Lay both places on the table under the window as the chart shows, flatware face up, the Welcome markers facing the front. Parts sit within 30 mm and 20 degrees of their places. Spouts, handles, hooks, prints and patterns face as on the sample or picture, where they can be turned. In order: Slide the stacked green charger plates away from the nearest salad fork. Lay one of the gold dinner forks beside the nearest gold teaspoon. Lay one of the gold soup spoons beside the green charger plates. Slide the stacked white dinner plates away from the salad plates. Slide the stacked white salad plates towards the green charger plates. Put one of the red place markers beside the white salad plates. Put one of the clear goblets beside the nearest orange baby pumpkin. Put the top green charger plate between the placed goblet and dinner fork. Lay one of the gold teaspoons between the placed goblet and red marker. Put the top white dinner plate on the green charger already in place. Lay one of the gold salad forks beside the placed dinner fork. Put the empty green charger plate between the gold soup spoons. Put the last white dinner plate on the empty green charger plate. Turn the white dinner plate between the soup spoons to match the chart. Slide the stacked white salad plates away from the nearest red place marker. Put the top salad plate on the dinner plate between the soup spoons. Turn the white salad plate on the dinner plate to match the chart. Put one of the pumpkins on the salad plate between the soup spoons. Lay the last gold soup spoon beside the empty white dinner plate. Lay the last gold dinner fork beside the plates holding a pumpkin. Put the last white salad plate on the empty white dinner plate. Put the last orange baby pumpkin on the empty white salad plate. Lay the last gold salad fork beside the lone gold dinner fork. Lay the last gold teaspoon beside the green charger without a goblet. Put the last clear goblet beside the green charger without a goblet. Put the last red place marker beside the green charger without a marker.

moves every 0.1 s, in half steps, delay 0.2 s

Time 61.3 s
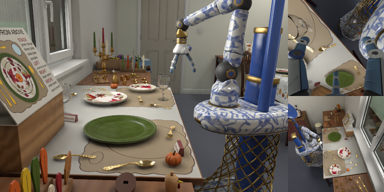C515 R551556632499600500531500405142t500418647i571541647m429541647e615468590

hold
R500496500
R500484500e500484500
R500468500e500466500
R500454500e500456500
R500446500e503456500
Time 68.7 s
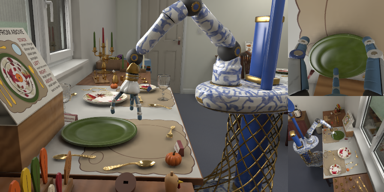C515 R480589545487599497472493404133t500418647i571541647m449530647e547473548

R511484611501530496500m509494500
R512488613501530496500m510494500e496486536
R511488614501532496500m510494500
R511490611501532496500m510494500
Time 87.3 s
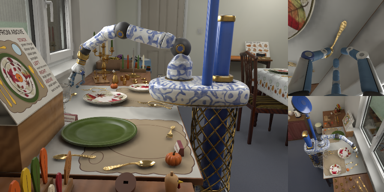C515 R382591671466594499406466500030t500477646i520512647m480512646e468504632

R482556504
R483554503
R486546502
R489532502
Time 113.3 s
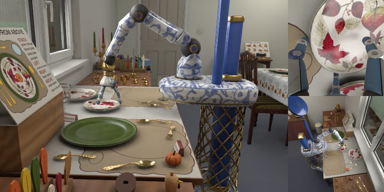C515 R442605628493599487400493493142t500419647i570541647m431540647e491481612

Rt500499500m499500500
hold
Rt500501500m500499500
R504494505t500507500i495497500m505497500
R506484512t500512500i491494500m509495500
R506464512t500508500i491494500m507496500
R503446507t500495499i491495499m496503499
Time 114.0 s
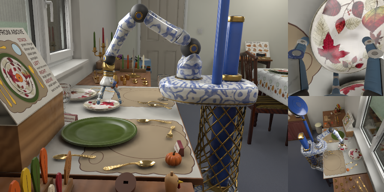C515 R442605629493599487400493493139t500423647i567539647m433538647e492480613

R500442500i491495499m493504499
R500450500t500509502i488493502m516491502
R500468500t500504500i499500500m503498500
R500486500t500508500i500500499m504497499
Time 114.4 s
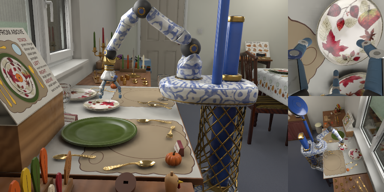C515 R443594630493599487401492493130t500422646i555532647m433539647e496473612

Rt500508499i502501499m502499498
Rt500506501i492495500m507496501
Rt500498500i501500500m499501500
Rt500501500i502501500m502499500
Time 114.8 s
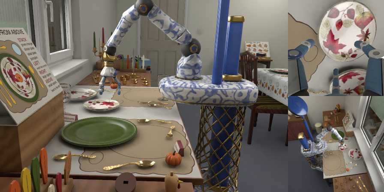C515 R443591630493599487400493494112t500435647i553531647m443533647e497472612

Rt500504499m501499499
Rm502499499
Ri497499500 B497503500
Rt500512500i484491499m514492500 B490509500
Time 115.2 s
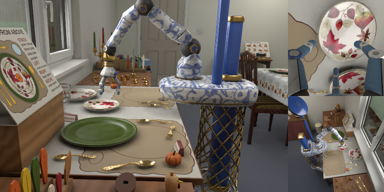C515 R443591630493599487400493493108t500438647i553530647m446531647e497472612

Rt500501500i499499500m502499500 B481517500
Rt500498500i505503500m499501500 B475523500
Rt500494500i509505500 B471527500
B469528500
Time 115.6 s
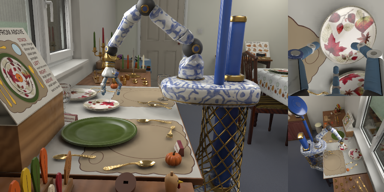C515 R448592626494599487400493493095t500443647i546527647m451528647e504472606

B469527500
B473524500
B480518500
B488511500
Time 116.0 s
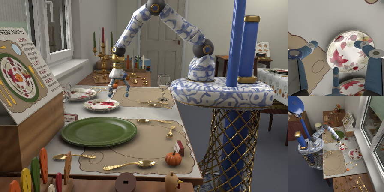C515 R461591614493599487400492493106t500439647i553531647m448530647e516472594

hold
hold
hold
hold
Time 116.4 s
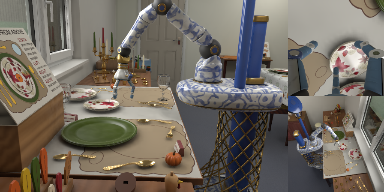C515 R465591610493599487400492493106t500439647i553531647m448530647e519472592

hold
R511496481
R524492460
R538486434503500500500
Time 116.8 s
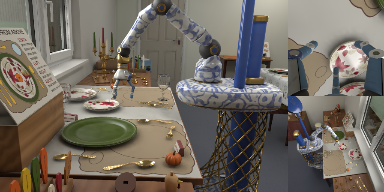C515 R465591610493599487400493494106t500439647i553531647m448530647e520471591

R548484416
R553482405504500498500
R556484405
R556486402502500497500
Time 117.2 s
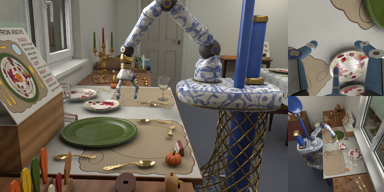C515 R475588593494599489400493493106t500439647i553531647m448530647e528465582

R556488402502500497500
R556490402e554484445
R559490402501500498500
R557492403502500497500
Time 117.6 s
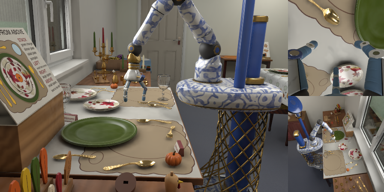C515 R487586573495599491400494494106t500439647i553531647m448530647e539460572

R556492402502500497500
R556496402
R556496402503500500500
R556498402
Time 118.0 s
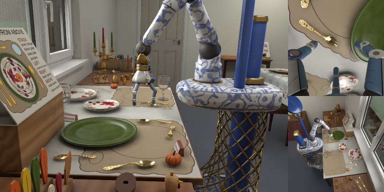C515 R499585552496600492400496494106t500439647i553531647m448530647e551458562

R557498401502500497500
R557500403502500497500
R556502402e551518453
R556504402501500498500
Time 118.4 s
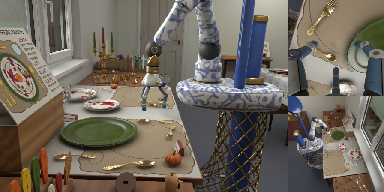C515 R509584534498600494400497494106t500439647i553531647m448530647e561460553

R556506402501500498500
R557508403501500498500
R557508403501500498500
R556510402503500500500
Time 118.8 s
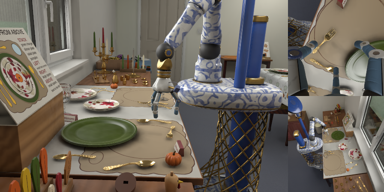C515 R521585514499600496400498494106t500439647i553531647m448530647e572465543

R556512402501500498500
R554512408501500498500
R549512419501500498500e532542466
R537510435e525536472
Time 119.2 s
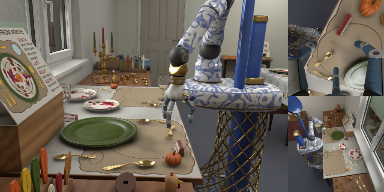C515 R535588491500600499400500494106t500439647i553531647m448530647e579473535

R527508453
R513504475498500499500
R506502492
hold
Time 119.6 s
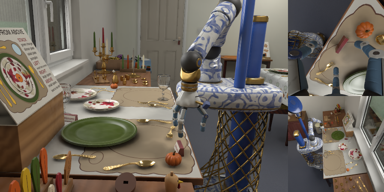C515 R541589481500600500400500494106t500439647i553531647m448530647e583479531

hold
hold
hold
R500520500500502500500t500502500i498499500m501499500
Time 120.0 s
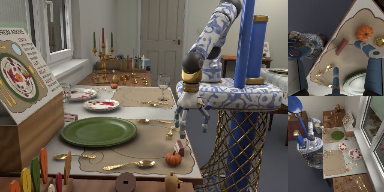C515 R541590481500600499400500494106t500439647i553531647m448530647e583479531

R503542500500504500500
R504562498500504500500
R503570500
R500560500
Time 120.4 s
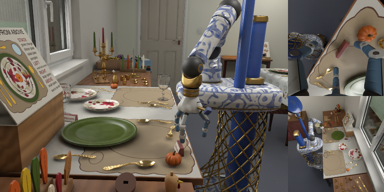C515 R542597481500600500400500496103t500441647i552530647m448530647e582483528

R500544500500500500500
R500522500
hold
hold
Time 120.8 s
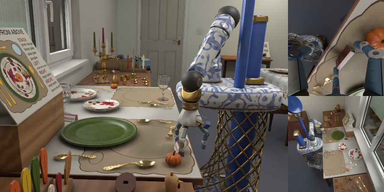C515 R542607480501600500400501496103t500441647i551530647m448530647e580489525

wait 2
R499500502t500501500i498499500m502499500
R496500502t500507500i493496500m507496500
R494500501t500511500i490494500m510494500
R494498501t500510500i490494500m510494500
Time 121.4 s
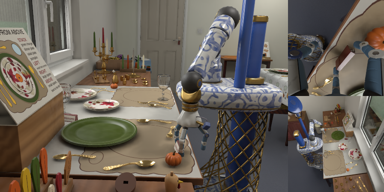C515 R541607481501600500400500496098t500443647i549528647m451529647e580489525

R496498499t500506500i496498500m504498500
Rt500504500i500501500m500501500
Rt500500499i499500500m501500500
Rt500502499i494497499m506497499
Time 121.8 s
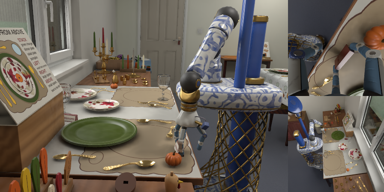C515 R540607480501600500400501496082t500453647i543525647m457525647e579489525

Rt500503499i493496499m507496499
Rt500504500i492496499m508496499
hold
Rt500501500
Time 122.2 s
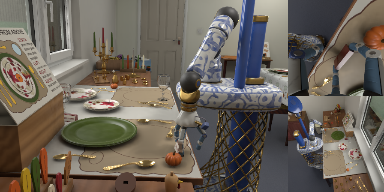C515 R540607480501600500400501496076t500457646i542522646m458522647e579489525

hold
R499498502
R499486502
R500470500
R500446500
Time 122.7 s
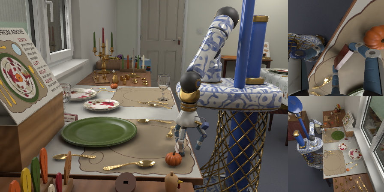C515 R540606481501600500400501496076t500457646i542522646m458522647e579488525

R502430501
R502430501e516462522
R500444500e516472516
R500468500500500500500e509486509
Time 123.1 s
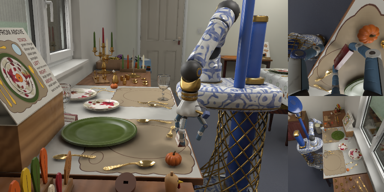C515 R540593481500600499400500496076t500457646i542522646m458522647e582481529

hold
R500498500
hold
hold
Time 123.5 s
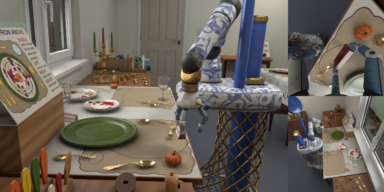C515 R540589481501600499400501496076t500457646i542522646m458522647e583479530

R491498516500508500500
R482496532500518500500
R474492550500528500500
R469490564500534500500
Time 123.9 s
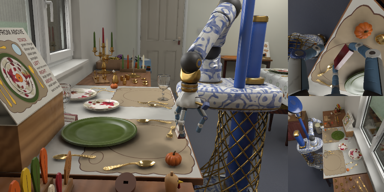C515 R539589484501600499400501502076t500457646i542522646m458522647e582478531

R466490571500538500500
R462492574500538500500
R462492574502540501500
R462492574502540501500
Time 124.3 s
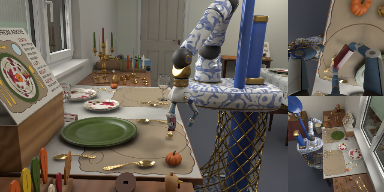C515 R532588497501600499404501528076t500457646i542522646m458522647e580472536

R463492575500540500500e488484513
R462492574500538500500e486486512
R462494574503538500500e482488514
R462494574503540500500e479490515
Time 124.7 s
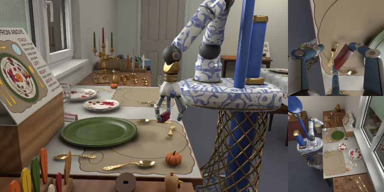C515 R523586515500600498418501557076t500457646i542522646m458522647e577468539

R462494574500540500500e478490514
R462494574500538500500
R462496574502538501500
R462496574502540501500
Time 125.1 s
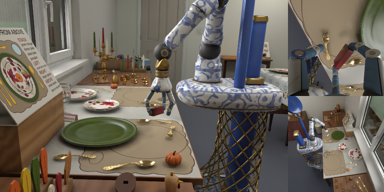C515 R515585528500600498435502576076t500457646i542522646m458522647e571466542

R463496575502540501500
R463498575500540500500
R462498574500538500500
R462498574501538498500
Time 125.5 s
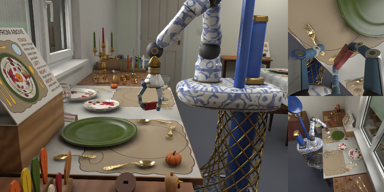C515 R508585543500600498459502591076t500457646i542522646m458522647e565465545

R462498574503538500500e466512503
R462500574502540501500e466512503
R462500574502540501500
R463500575500540500500
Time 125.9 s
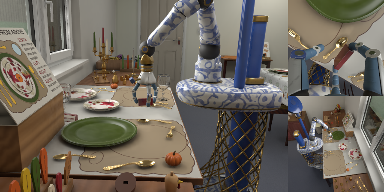C515 R499585559500600499486501599076t500457646i542522646m458522647e557466547

R462500574500538500500
R462500574502538501500
R462502574502540501500
R462502574500540500500
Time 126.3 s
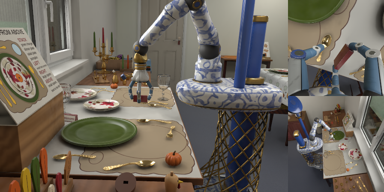C515 R491585574500600499514501599076t500457646i542522646m458522647e547469550

R463502575500538500500e451526514
R463502575502538501500
R465504573502540501500
R462504574502540501500
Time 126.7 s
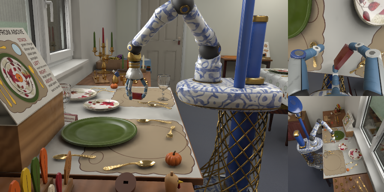C515 R482586591500600499544501590076t500457646i542522646m458522647e537474554

R462504574500538500500
R462504574500538500500
R463506575500540500500
R462506574502540501500
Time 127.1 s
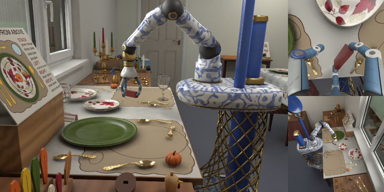C515 R475587605500600499565501576076t500457646i542522646m458522647e526480560

R462506574502540501500e454540536
R462506574502538501500e456540540
R463506575502538501500e458538544
R463508575499540502500e461536551
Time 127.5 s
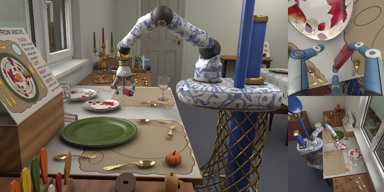C515 R467588620500600499584500554076t500457646i542522646m458522647e516488568

R465508573499540502500e464536553
R462508574502538501500e466540554
R462508574502538501500
R463514572502538501500
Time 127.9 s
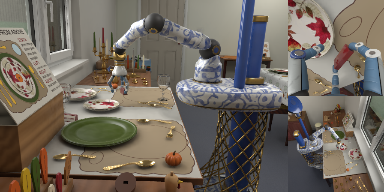C515 R459590636500600499596500528076t500457646i542522646m458522647e508496580

R466532567500536503500
R471552558500530503500
R481564536499520502500
R492562514
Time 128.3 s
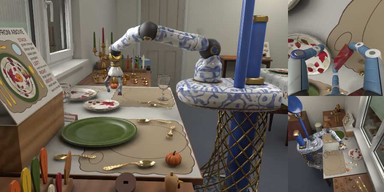C515 R452596650500600499600500503076t500457646i542522646m458522647e502506593

R499548502502502501500
R500530500
R500514500
hold
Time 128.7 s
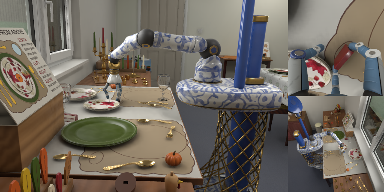C515 R451607652500600499600500499076t500457646i542522646m458522647e501513596

hold
hold
Rt500495500i504502500m496502500
hold
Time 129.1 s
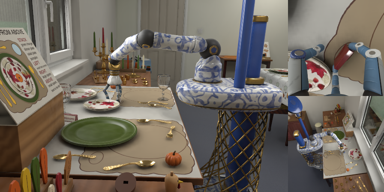C515 R451607652500600499600500499076t500457646i542522646m458522647e501513596

Rt500495500
Rt500495500i503503500m497503500
Rt500495500i503503500m497503500
Rt500495500i503504500m497504500
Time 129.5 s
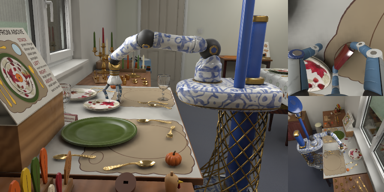C515 R451607652500600499600500499086t500451646i546524646m454524647e501513596

Rt500496500i503503500m497503500
Rt500497500m498503500
Rt500498500i502502500m498502500
Rt500498500m499501500
hold
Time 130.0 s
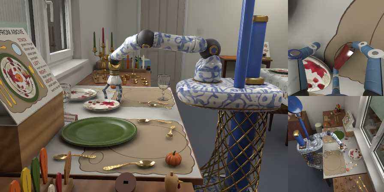C515 R451607652500600499600500499098t500445646i550529646m450529647e501513596

hold
R500494500t500497501i501501500m499501500e500502497
R500486500t500493501i505503500m495503500e502496494
R497470498e503488492
R496450499
R505426506
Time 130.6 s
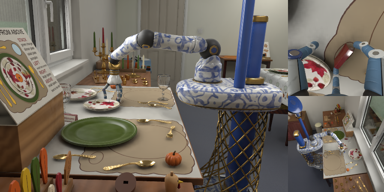C515 R451604652499600499600500499108t500438647i553531647m447531647e501512595

R521408515
R545412530499502502500
R568426542500504500500e517442500
R585438549500506500500e519446501
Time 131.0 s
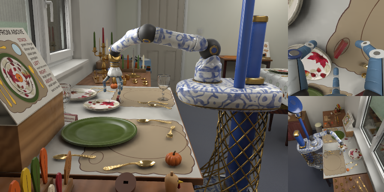C515 R454589654499600500600501499110t500437647i555532647m445532647e504500594

R592444547501506498500e519450504
R596446545500506497500e520452507
R597448540500506497500
R600452535500506497500
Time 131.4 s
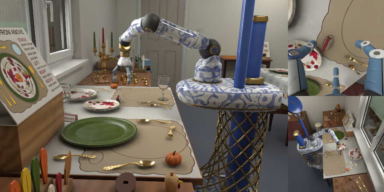C515 R471577663498600500600502495110t500437647i555532647m445532647e508489595

R604454530501506498500
R606456527501506498500
R608460521500506497500e526460504
R613468515500508497500e526464504
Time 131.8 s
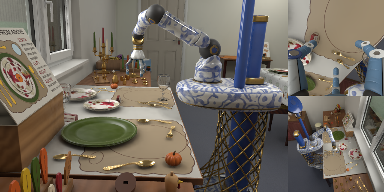C515 R492567670498600500600502491110t500437647i555532647m445532647e514478596

R612474509500508497500e528464503
R609486502501506498500e526468504
R600500498501506498500
R575514495500506497500
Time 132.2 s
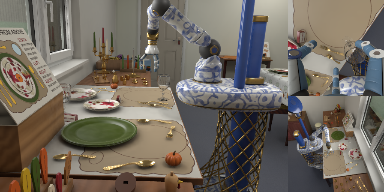C515 R515560673498600500599502486110t500437647i555532647m445532647e520470597

R548522495
R524518498
hold
hold
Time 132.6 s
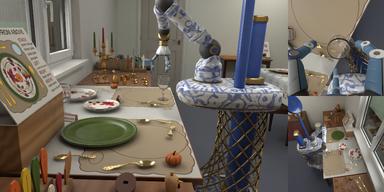C515 R528564672498600499598502482110t500437647i555532647m445532647e522468599

hold
hold
hold
R500520500t500505500i496497500m504498500
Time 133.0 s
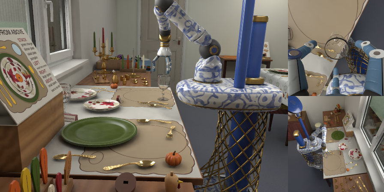C515 R529564672499600500598501483110t500437647i555532647m445532647e522468599

R502544501
R502564501500502500500t500501500i499499500m501499500
R503570500t500504500i495497501m505497501
R501560498t500499500i499500500m501499500e478528521
